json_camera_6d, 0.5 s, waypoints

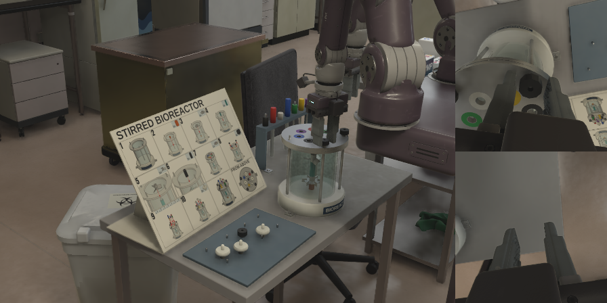R 381 -179 1795, -1 92 40, 65 -30 70, 30. L 249 -33 1480, 0 92 40, -88 19 -44, 33. Base. Camera 782, 0 -92 -40
{"right": {"position": [0.381, -0.179, 1.795], "rotation": [-0.758, -0.265, 0.596, 0.652, -0.298, 0.698], "gripper": 0.030}, "left": {"position": [0.249, -0.033, 1.480], "rotation": [0.478, 0.354, -0.804, -0.878, 0.188, -0.439], "gripper": 0.033}, "base": [0.000, 0.000, 0.000]}

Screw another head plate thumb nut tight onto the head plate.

{"right": {"position": [0.381, -0.179, 1.795], "rotation": [-0.758, -0.264, 0.596, 0.652, -0.298, 0.697], "gripper": 0.030}, "left": {"position": [0.249, -0.033, 1.480], "rotation": [0.650, 0.310, -0.693, -0.760, 0.257, -0.598], "gripper": 0.033}, "base": [0.000, 0.000, 0.000]}
